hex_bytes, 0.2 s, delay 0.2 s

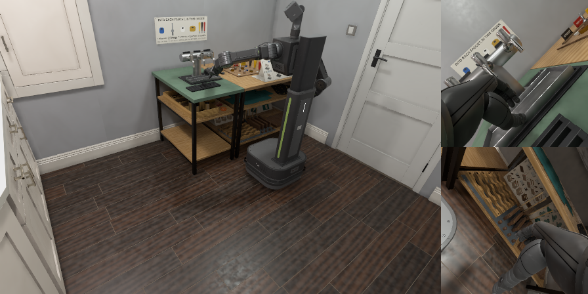R 718 1053 2205, 19 98 5, -68 10 73, 81, tips 13 -10 103, 18 89 104, 3 90 105, -11 90 102, -24 88 86. L -66 693 2182, -23 85 48, 32 53 -78, 21, tips 13 -23 105, 17 -56 105, 4 -56 105, -11 -56 102, -23 -58 92. Base. Camera 1515, 3 55 84, 100 -5 0

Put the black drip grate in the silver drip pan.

800800800800800800000800800800800800800800800800800800800800800800800800800800800800BEF800800800800800800800800800800800800800800800800800800
